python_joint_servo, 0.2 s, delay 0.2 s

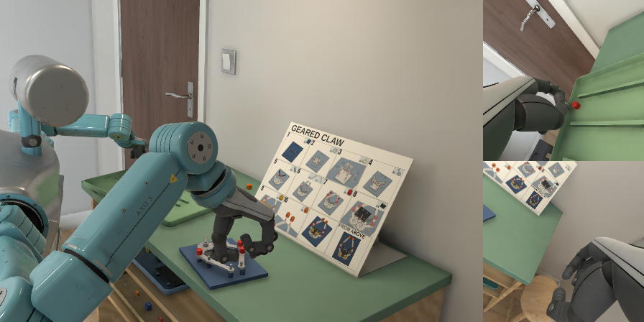R joints 139 83 -81 114 94 -90 23, 490 -392 208, 0 0 -100, 99 15 0, 8, tips 18 30 107, 18 63 108, 6 43 74. L joints 104 104 -84 122 43 -89 89, 430 608 43, 7 19 -98, -33 -92 -21, 0, tips 33 -78 94, 29 -110 122, 5 -40 64. Torso joints 110. Base. Camera 272 -1008 574, 30 90 -30, 95 -30 5
right.servo_j([2.430, 1.455, -1.410, 1.981, 1.649, -1.566, 0.408])
right.gripper.move(0.008)
right.move_thumb(0.018, 0.030, 0.107)
right.move_index(0.018, 0.063, 0.108)
right.move_middle(0.006, 0.043, 0.074)
left.servo_j([1.814, 1.813, -1.464, 2.134, 0.744, -1.551, 1.553])
left.gripper.move(0.000)
left.move_thumb(0.033, -0.078, 0.094)
left.move_index(0.029, -0.110, 0.122)
left.move_middle(0.005, -0.040, 0.064)
torso.move(0.110)
base.move(0.000, 0.000, 0.000)

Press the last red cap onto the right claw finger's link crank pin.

left.servo_j([1.780, 1.801, -1.505, 2.126, 0.708, -1.518, 1.611])
